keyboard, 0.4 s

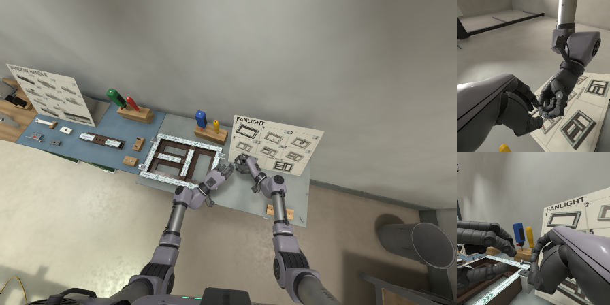R 32 824 262, -82 51 27, 2 -45 89, 0, tips 15 38 108, 21 50 110, 5 45 65, -12 42 58, -28 40 52. L 2 794 223, 52 44 73, -52 85 -14, 19, tips 15 -30 124, 22 -63 125, 5 -64 125, -11 -40 66, -27 -38 59. Base. Camera 944, 0 93 36, 100 0 0

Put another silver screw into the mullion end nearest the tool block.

L> d18 f15 w15 i3 q2 l1
